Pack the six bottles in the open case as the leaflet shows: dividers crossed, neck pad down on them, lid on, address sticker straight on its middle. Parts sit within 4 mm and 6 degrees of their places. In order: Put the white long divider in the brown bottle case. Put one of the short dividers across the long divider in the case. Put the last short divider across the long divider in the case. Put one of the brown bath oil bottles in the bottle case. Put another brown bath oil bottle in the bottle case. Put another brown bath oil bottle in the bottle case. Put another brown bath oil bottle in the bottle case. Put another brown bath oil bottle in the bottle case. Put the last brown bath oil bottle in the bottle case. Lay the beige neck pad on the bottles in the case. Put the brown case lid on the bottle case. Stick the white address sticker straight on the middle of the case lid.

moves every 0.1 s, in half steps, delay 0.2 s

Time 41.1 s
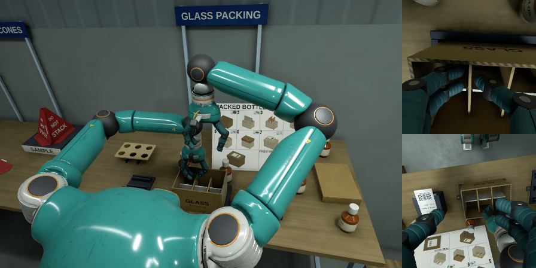C534 R495620408501600500405501530064t500460646i512540647m488540647e559586379 L478678441495600499597504477013t500515645i512486647m488486647e406616441

R597552539500512500500t500512500i500495500m500495500e545536460 L457464539484450500500
R598550537502512500500t500503499 L446474548480440497500
R598552537502514500500t500510497i500490498m500490498 L440486549479436495500
R596548537500514498500t500504499i500498500m500498500 L441486547482436491500
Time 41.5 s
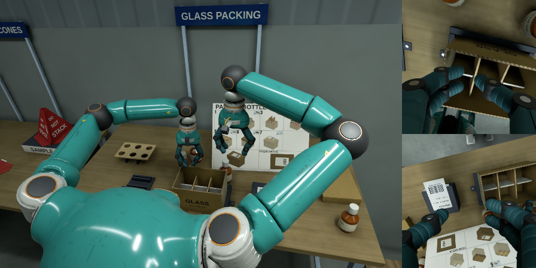C534 R519633417500600499408500539042t500469646i512528647m488528647e573592365 L471664447498599488600503507013t500515645i512486647m488486647e397611442

R598552537500514498500t500511498i500493499m500493499 L438488548484438492500
R596550537502514499500t500500501i500503501m500503501 L441490547484444490500
R598550537500514500500t500498501 L446490544488452491500
R598552537500512500500e508520494 L453492538492462492500
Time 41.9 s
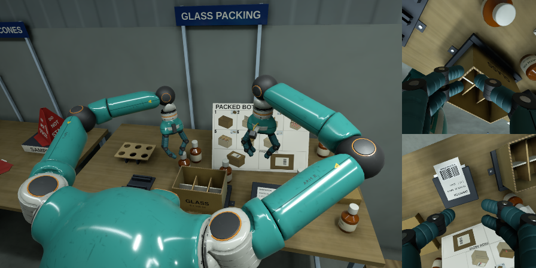C534 R538643424500600499412500548032t500474644i512524646m488524646e576598361 L460662456511597477588501547013t500515645i512486647m488486647e384612442

R598554537502512499500 L464494530496474493500
R596550537502512499500 L474496520497482495500
R588548535500510500500 L487500509
R581544531500508500500
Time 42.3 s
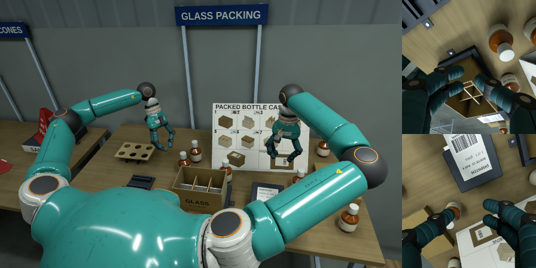C534 R563656433500600500418500557036t500473645i512526647m488526647e579604360 L449659465526594476569500572013t500515645i512486647m488486647e371613439

R566536525500506498500 L500500500
R553530520502504499500
R531524514502502499500 L500500500500500500500
R513520505
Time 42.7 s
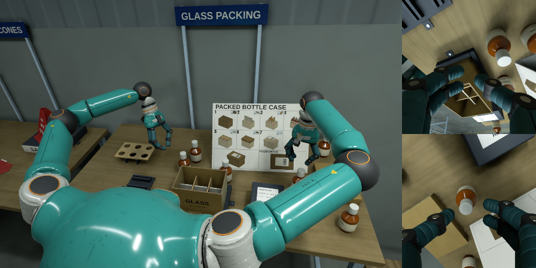C534 R579665439500600499421500561036t500473645i512526647m488526647e578609365 L448659466526593476567500574013t500515645i512486647m488486647e370613439

R503512503
R500504500500502500500
hold
R500500500500500500500
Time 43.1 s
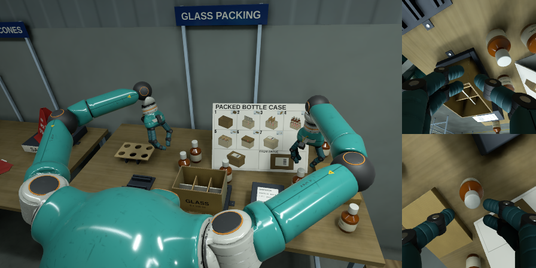C534 R583669440500600500422500562036t500473645i512526647m488526647e577611365 L448659466526593476567500574013t500515645i512486647m488486647e371613439

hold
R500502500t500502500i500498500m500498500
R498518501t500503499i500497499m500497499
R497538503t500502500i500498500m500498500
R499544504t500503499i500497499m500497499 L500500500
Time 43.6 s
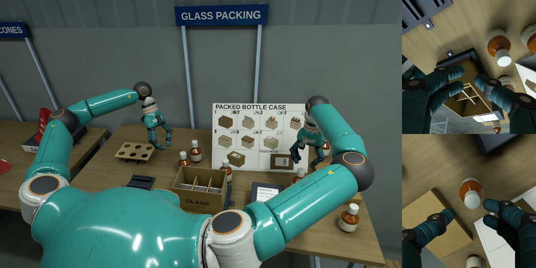C534 R582669440500600500422500562035t500473645i512525647m488525647e577612365 L448659466526593476567500574013t500515645i512486647m488486647e371613439

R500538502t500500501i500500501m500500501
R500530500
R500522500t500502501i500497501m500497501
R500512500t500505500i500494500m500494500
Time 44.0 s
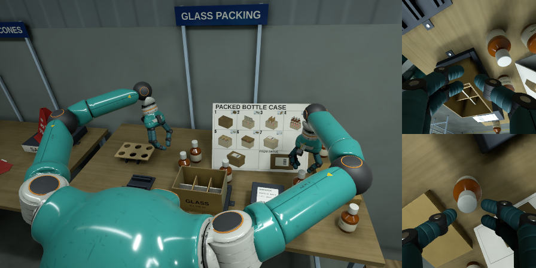C534 R582678441500600500422500562031t500475645i512523647m488523647e578616366 L448659466526593476567500574013t500515645i512486647m488486647e371613439

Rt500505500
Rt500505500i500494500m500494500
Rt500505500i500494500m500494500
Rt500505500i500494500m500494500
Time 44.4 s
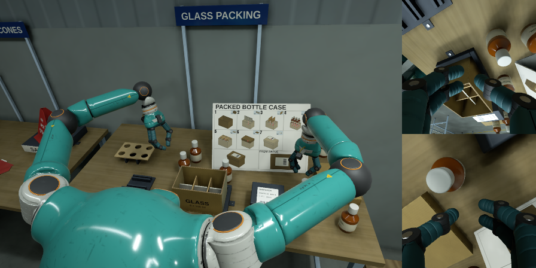C534 R582680441500600500422500562022t500480645i512519647m488519647e578616366 L448659466526593476567500574013t500515645i512486647m488486647e371613439

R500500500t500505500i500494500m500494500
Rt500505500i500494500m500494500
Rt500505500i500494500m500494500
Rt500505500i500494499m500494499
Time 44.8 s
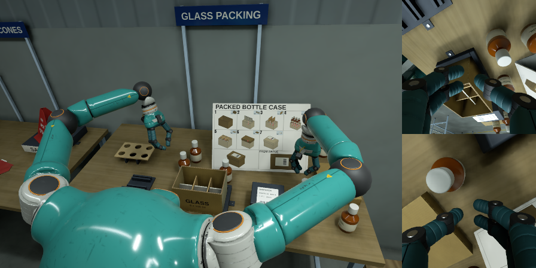C534 R582680441500600500422500562010t500485646i512512647m488512647e578616366 L448659466526593476567500574013t500515645i512486647m488486647e371613439

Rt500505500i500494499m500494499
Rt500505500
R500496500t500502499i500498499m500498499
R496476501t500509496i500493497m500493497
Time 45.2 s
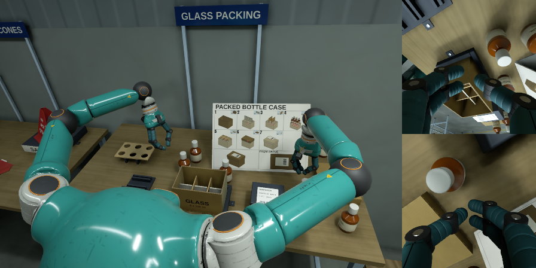C534 R582680441500600500422500562000t500490646i512506647m488506647e578616366 L448659466526593476567500574013t500515645i512486647m488486647e371613439

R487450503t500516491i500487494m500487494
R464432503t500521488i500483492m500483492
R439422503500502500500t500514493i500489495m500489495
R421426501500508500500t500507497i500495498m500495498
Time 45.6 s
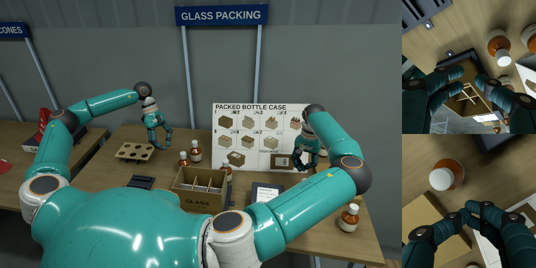C534 R580673441500600500422500562000t500496644i512502645m488502645e577612366 L448659466526593476567500574013t500515645i512486647m488486647e371613439

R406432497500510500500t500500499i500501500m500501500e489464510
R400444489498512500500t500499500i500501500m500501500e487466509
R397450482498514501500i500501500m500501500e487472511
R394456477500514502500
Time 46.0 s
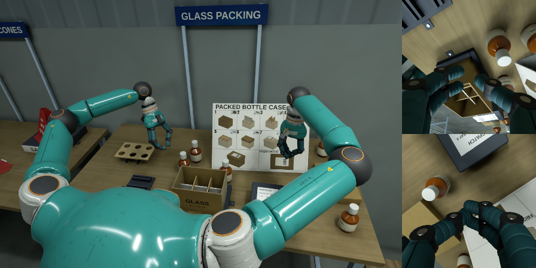C534 R561657441501600501426500567000t500495644i512502646m488502646e575605368 L448660466526593476567500574013t500515645i512486647m488486647e371613439

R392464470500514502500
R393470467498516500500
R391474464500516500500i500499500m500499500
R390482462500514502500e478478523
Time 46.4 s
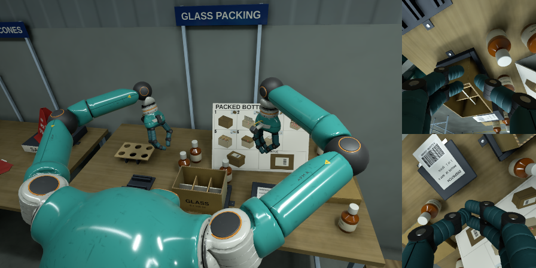C534 R538648436501600500433500575000t500494644i512503646m488503646e572600371 L448660466526593476567500574013t500515645i512486647m488486647e371613439

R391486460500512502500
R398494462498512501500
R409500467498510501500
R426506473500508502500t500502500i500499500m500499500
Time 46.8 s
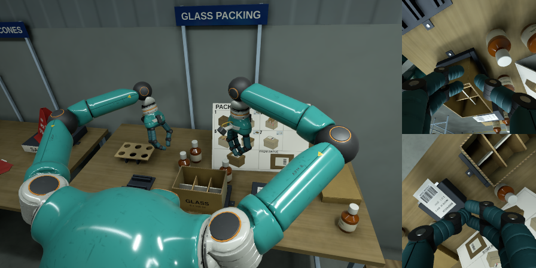C534 R513644427501600501441500581000t500494644i512503646m488503646e566596377 L448659466526593476567500574013t500515645i512486647m488486647e371613439

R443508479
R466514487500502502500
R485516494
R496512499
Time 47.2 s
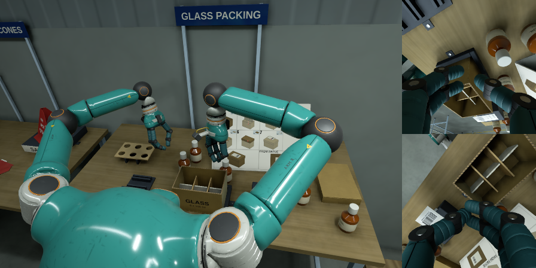C534 R498645422500600500445500584000t500495645i512503646m488503646e562596382 L448659466526593476567500574013t500515645i512486647m488486647e371613439

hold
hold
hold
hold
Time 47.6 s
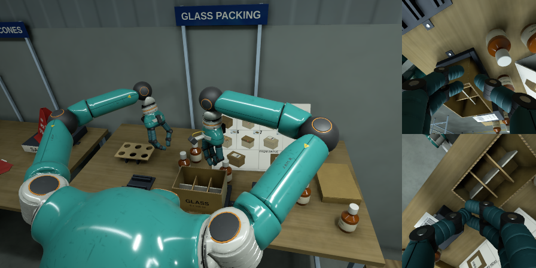C534 R497647421500600500446500584000t500495645i512503646m488503646e561596383 L448659466526593476567500574013t500515645i512486647m488486647e371613439

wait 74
R524506502t500500499i500500499m500500499
R553512503t500493501i500508501m500508501
R579516506t500483501i500518501m500518501e543508453
R597520508t500482501i500516500m500516500
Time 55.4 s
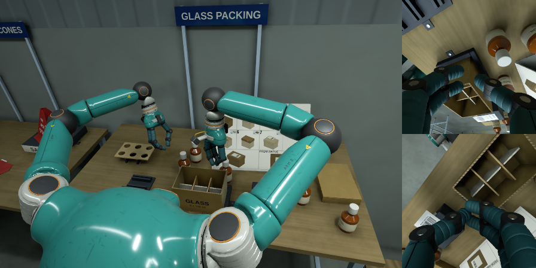C534 R501648422500600500446500584000t500494645i512503646m488503646e563597381 L448659466526593476567500574013t500515645i512486647m488486647e371613439

R605524508t500484500i500517500m500517500
R610526507500502498500
R611524510
R612524508
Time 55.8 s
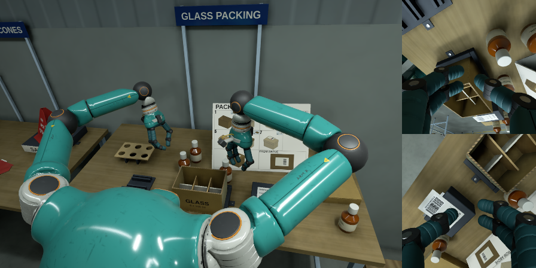C534 R525654423500600500446500584032t500474646i512523647m488523647e575601367 L448659466526593476567500574013t500515645i512486647m488486647e370613439

R612524508e523508452
R611524510e519506459
R609524509e515508467
R607528509
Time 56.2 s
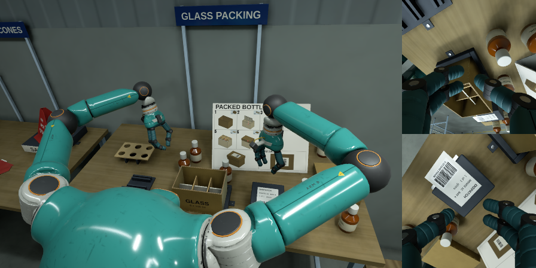C534 R551659425500600500446500584036t500473645i512526647m488526647e580603356 L448659466527593476567500574013t500515645i512486647m488486647e370613439

R601520509
R589522506
R575518505
R557514504
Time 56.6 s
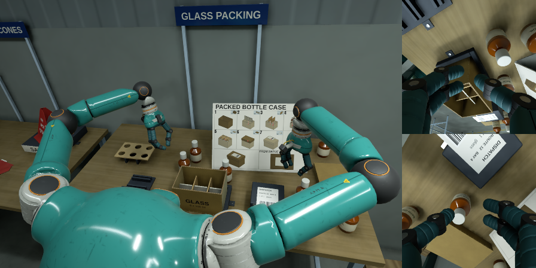C534 R573664426500600500446500584036t500473645i512526647m488526647e582606352 L448659466526593476567500574013t500515645i512486647m488486647e370613439

R534516504
R514516502
R504512499
hold
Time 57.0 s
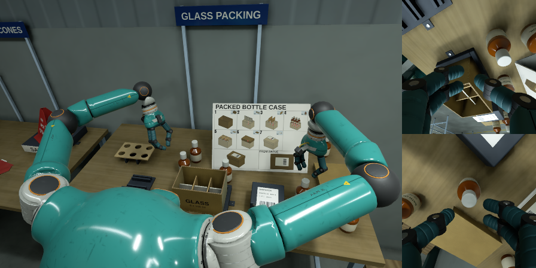C534 R581668427500600500446500584036t500473645i512526647m488526647e582608352 L448659466526593476567500574013t500515645i512486647m488486647e370613439

hold
hold
R500518500t500502499i500498499m500498499
R500538500502498500500t500506499i500495499m500495499
R500544498t500502500i500498500m500498500
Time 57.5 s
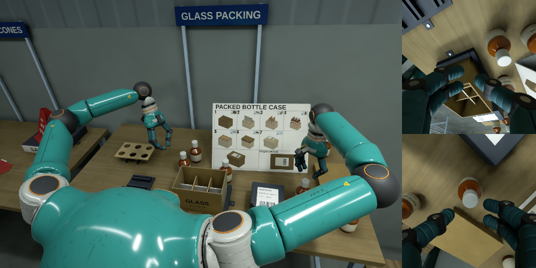C534 R582669427500600500446500584036t500473645i512526647m488526647e582609352 L448659466526593476567500574013t500515645i512486647m488486647e370613439

R500540498t500505499i500496499m500496499
R498532500t500499501i500501501m500501501
R498522500t500503500i500497500m500497500
R500510500t500503501i500496501m500496501
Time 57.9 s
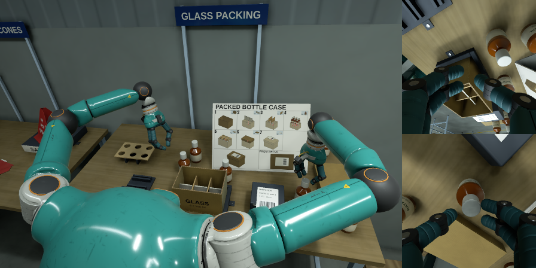C534 R582677427500600501445500584030t500476645i512523646m488523646e583612351 L448659466526593476567500574013t500515645i512486647m488486647e370613439

R500504500t500504500
Rt500504500i500495500m500495500
Rt500505500i500498500m500499500
Rt500504499i500496499m500496499
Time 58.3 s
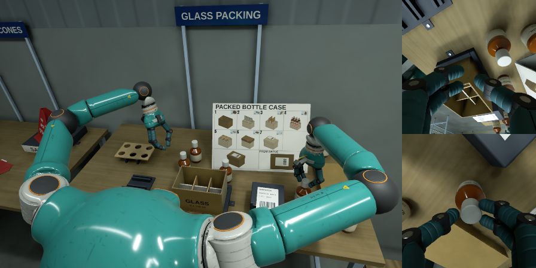C534 R582680427500600501445499584023t500480645i512520647m488520647e583613352 L448659466526593476567500574013t500515645i512486647m488486647e370613439

Rt500512495i500490496m500489496
Rt500520491i500482493m500482493
R500496500t500521489i500481492m500481492e498492501
R498474500t500522490i500481493m500481493e498482500
R494446499
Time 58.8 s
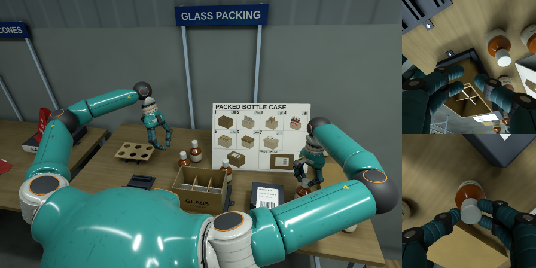C534 R582680427500600501445499584019t500482645i512518646m488518646e583613352 L448659466526593476567500574013t500515645i512486647m488486647e370613439

R479422495t500521490
R461404492
R439408489
R421418486
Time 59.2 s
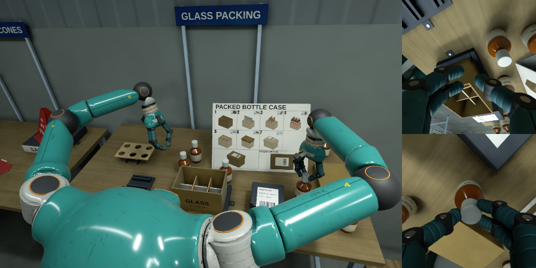C534 R578667426500600501445499584018t500483645i512518646m488518646e583606350 L448659466526593476567500574013t500515645i512486647m488486647e370613439

R406432488
R395446490e486474521
R390460493e484478529
R384470493e479482540
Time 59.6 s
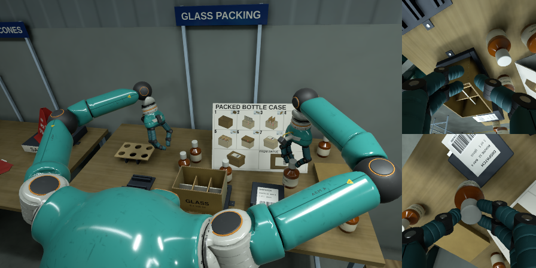C534 R560650424500600501445499584018t500483645i512518646m488518646e581600352 L448659466526593476567500574013t500515645i512486647m488486647e370613439

R384482495498500501500e477488548
R383482497e472486555
R383490497e466488560
R384494495e461488562
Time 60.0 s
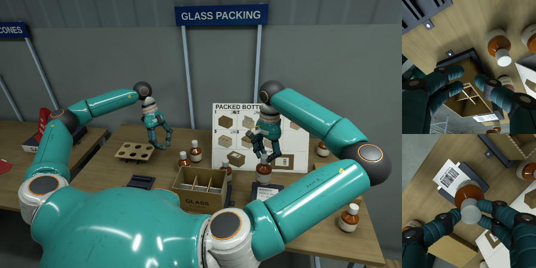C534 R534644422501600501446500584018t500483645i512518646m488518646e575597363 L448659466526593476567500574013t500515645i512486647m488486647e371613439

R389500497e458490561
R402506498e456494559
R418504498e462494546
R436508498e468498537
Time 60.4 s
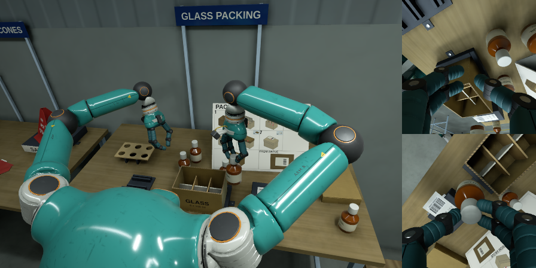C534 R509644422501600500446500584018t500483645i512518646m488518646e566595376 L448660466526593476567500574013t500515645i512486647m488486647e371613439

R463510499e480502522
R485514500e494506509
R496510499e500504502
hold
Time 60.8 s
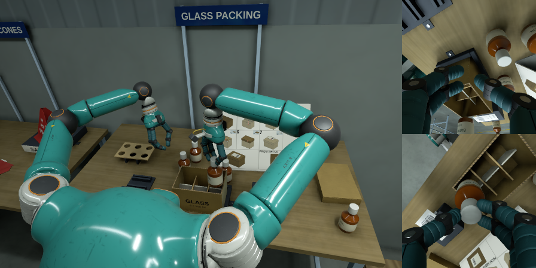C534 R498646421501600500446500584018t500483645i512518646m488518646e561595382 L448659466526593476567500574013t500515645i512486647m488486647e371613439

R500500500
hold
R500502500
R500518498
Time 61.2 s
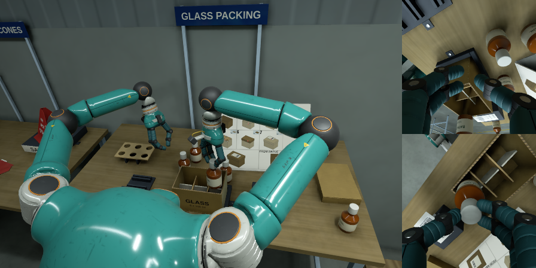C534 R497647421500600501446500584018t500483645i512518646m488518646e561595382 L448659466526593476567500574013t500515645i512486647m488486647e371613439

R500536498502500500500
R500548500
R500554500
R500552500
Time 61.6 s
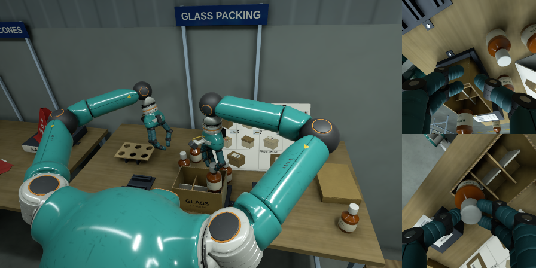C534 R497653421500600501446499584018t500483645i512518646m488518646e562597382 L448659466526593476567500574013t500515645i512486647m488486647e371613439

R500546500
R500556500
R500568500
R502562500e501526504
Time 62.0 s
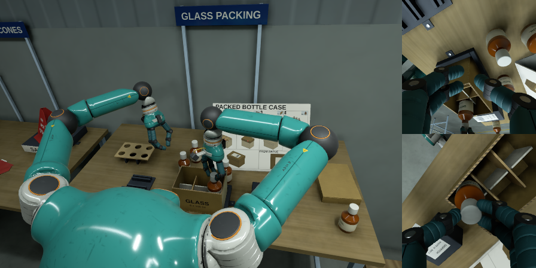C534 R497667421500600501445499584018t500483645i512518646m488518646e563605384 L448659466526593476567500574013t500515645i512486647m488486647e371613439

R502546500
R500532500
R498524500
R500512500
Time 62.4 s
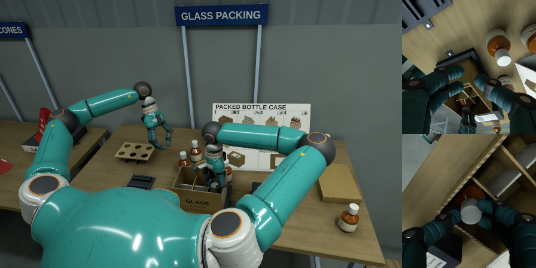C534 R498677421500600501445499584018t500483645i512518646m488518646e563610385 L448659466526593476567500574013t500515645i512486647m488486647e371613439

hold
R500502500500502500500
hold
hold
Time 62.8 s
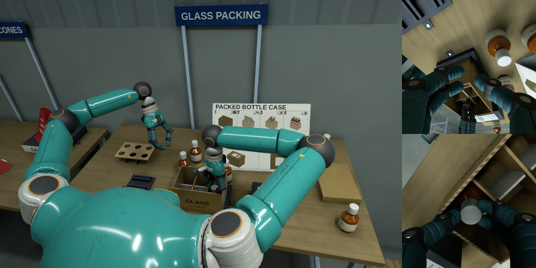C534 R497679421500600502446499584018t500483645i512518646m488518646e563611385 L448659466526593476567500574013t500515645i512486647m488486647e371613439

Rt500516493i500486495m500486495
Rt500506498i500495498m500495498
Rt500499500i500501500m500501500
Rt500498500i500502500m500502500
Ri500502500
Rm500501500
R500498500
R500476500
R504450501500498500500t500496500i500504500m500504500
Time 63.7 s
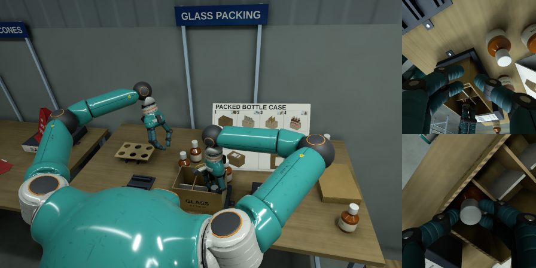C534 R497679421500600501446499584023t500480645i512520647m488520647e563612385 L448659466526593476567500574013t500515645i512486647m488486647e371613439

R526442496500490500500t500493500i500506500m500507500
R552448489500482500500m500506500
R583466482500478500500
R607484476500474500500t500498501m500501500
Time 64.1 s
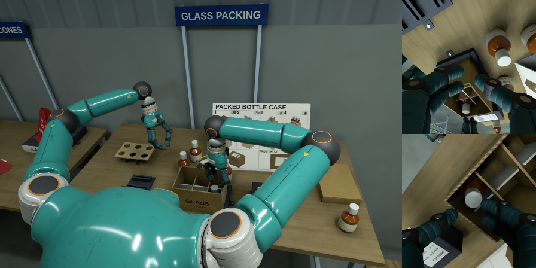C534 R501670421500600502442499581032t500475645i512524647m488524647e565607382 L448659466527593476567500574013t500515645i512486647m488486647e371613439

R616494474500474500500e555490405
R616498474499476498500e545488406
R614498475499476498500
R614498475500476498500
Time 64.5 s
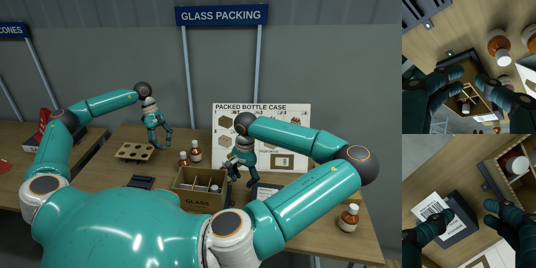C534 R528666414499600501426499567037t500472646i512526647m488527647e579604359 L448660466526593476567500574013t500515645i512486647m488486647e370613439

R614502475498476500500
R616500476498474500500
R614500475500474498500
R614500475500476498500
